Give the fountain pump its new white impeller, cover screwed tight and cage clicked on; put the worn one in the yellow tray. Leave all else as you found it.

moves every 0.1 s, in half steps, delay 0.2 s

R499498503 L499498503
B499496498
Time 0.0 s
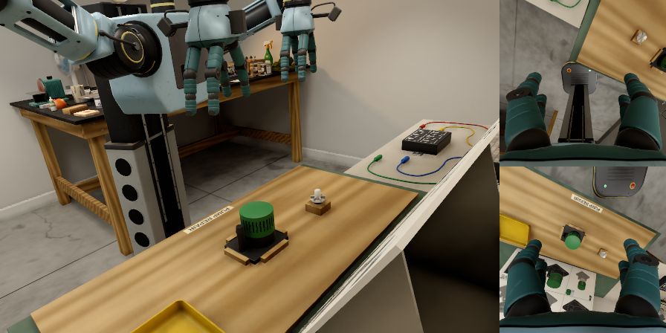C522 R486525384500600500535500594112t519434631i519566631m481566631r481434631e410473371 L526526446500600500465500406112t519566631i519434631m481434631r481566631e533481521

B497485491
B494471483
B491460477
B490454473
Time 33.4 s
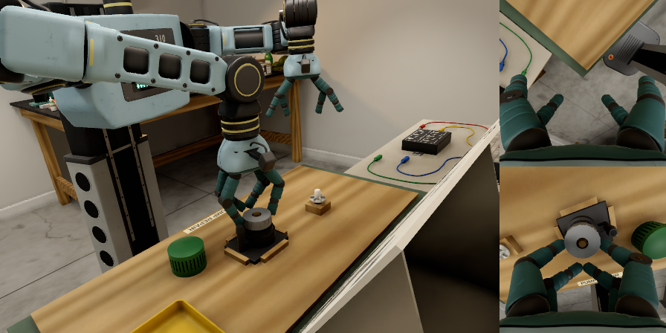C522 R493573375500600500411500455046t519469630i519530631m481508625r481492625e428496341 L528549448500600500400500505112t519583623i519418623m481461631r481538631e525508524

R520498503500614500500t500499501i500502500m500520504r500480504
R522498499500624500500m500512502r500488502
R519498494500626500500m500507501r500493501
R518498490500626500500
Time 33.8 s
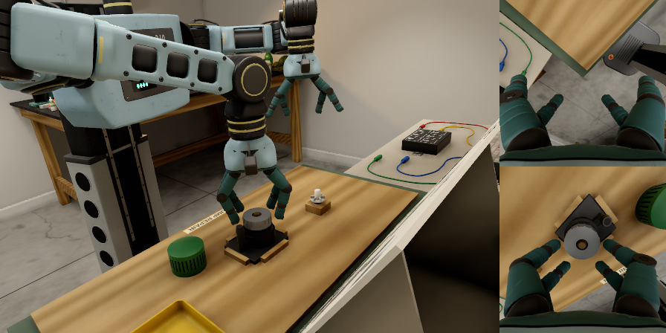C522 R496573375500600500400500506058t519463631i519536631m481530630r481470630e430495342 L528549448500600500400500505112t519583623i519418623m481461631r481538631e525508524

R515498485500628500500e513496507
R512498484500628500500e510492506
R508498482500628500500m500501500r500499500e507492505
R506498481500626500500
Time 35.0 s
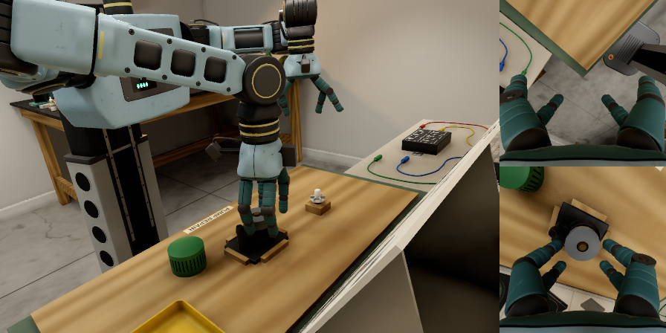C522 R500573369500600500531500595055t518464631i519536631m481535631r481465631e432494343 L528549448500600500400500505112t519583623i519418623m481461631r481538631e525508524

Rt500504499m500495499r500505499
R498498501500496500500t500516496i500476494m500476494r500524494
R499500503500494500500t500505500i500495500m500495500r500505500
R499500503500486500500t500499501i500501500m500497501r500503501
R499500510499452498500t500513498i500480495m500488497r500512497
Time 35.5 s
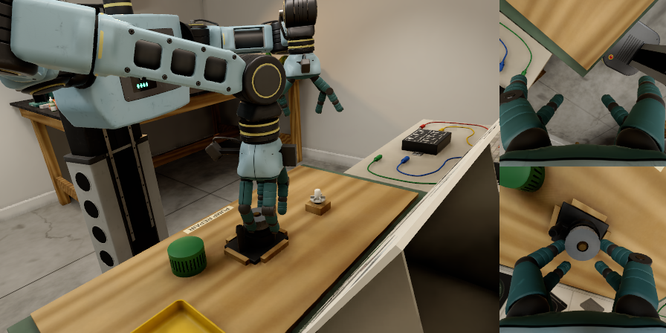C522 R500572369500600500530500595042t518471630i519529631m481522629r481478629e432494343 L528549448500600500400500505112t519583623i519418623m481461631r481538631e525508524

R499500514499414498500t500528490i500459482m500466483r500534483
R497500520500386500500t500537482i500448467m500456469r500544469e509502504
R495500521498376501500t500533485i500452472m500472480r500528480e509500504
R491498521500374500500t500526490i500458480m500484491r500516491e506498503
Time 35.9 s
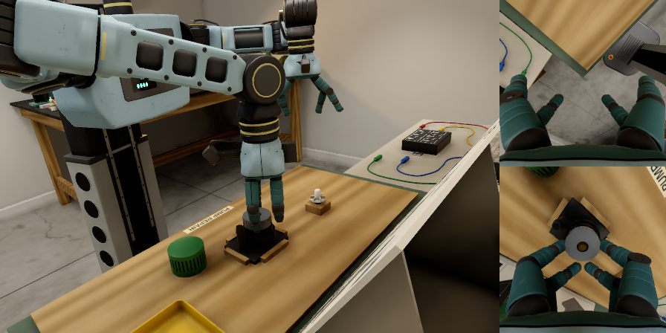C522 R500573370500600500506500600041t518472631i519528631m481510626r481490626e432494343 L528549448500600500400500505112t519583623i519418623m481461631r481538631e525508524

R487498518500374500500t501521494i500465486m500491496r500509496
R484498516500374500500t501518495i500469489m500495498r500505498
R482498512500374500500t500516496i500473491m500497499r500503499
R480498509500374500500t500515496i500475492m500499499r500501499
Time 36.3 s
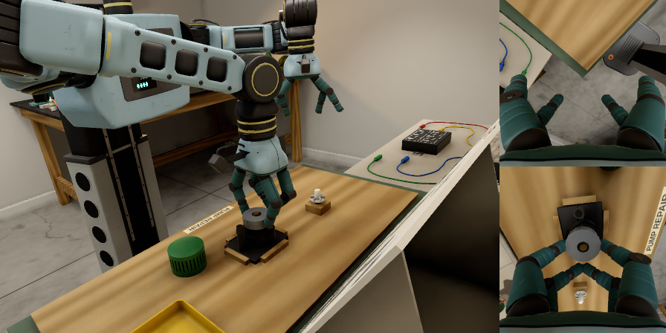C522 R499573373500600500428500569040t519472630i519528631m481506625r481494625e433494343 L528549448500600500400500505112t519583623i519418623m481461631r481538631e525508524

R478498505499374498500t500514497i500477493m500499500r500501500
R478498501499374498500t500513496i500478493m500501500r500499500e482502492
R480498497500382500500t500513497i500478494e485498494
R485490497500418500500t500513497i500479494m500501500r500499500
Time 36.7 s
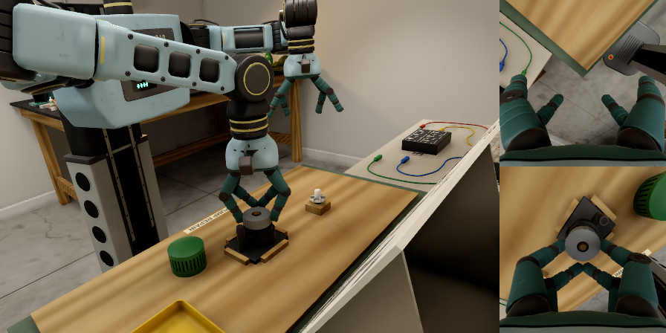C522 R496572375500600500400500499041t519472631i519528631m481507625r481493625e431495342 L528549448500600499400500505112t519583623i519418623m481461631r481538631e525508524

R493478499500458500500i500478494m500499500r500501500
R496464500t500515496i500476492m500498499r500502499
R498456501i500475492m500497499r500503499
R498466501
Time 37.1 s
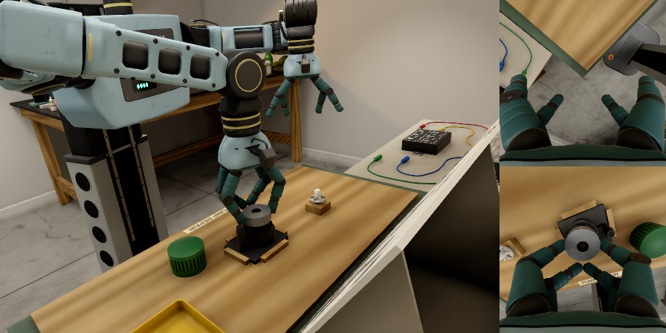C522 R494570374500600500411500455041t519472630i519528631m481508625r481492625e428495341 L528549448500600500400500505112t519583623i519418623m481461631r481538631e525509524

R498482501i500476492r500502499
hold
Rt500514497i501477493m500499500r500501500
hold
